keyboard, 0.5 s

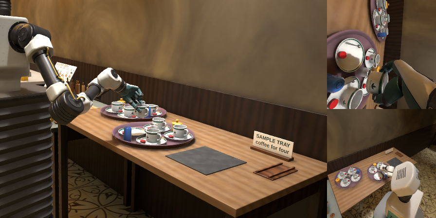R -89 367 1638, 70 71 -9, 12 1 99, 58, tips 15 10 124, 24 83 125, 6 83 125, -10 43 56, -22 42 51. Base. Camera 1320, 1 22 98, 100 -5 0

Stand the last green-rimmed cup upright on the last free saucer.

> s2 x15 thumb 1 0 1 B 8 45 4.2
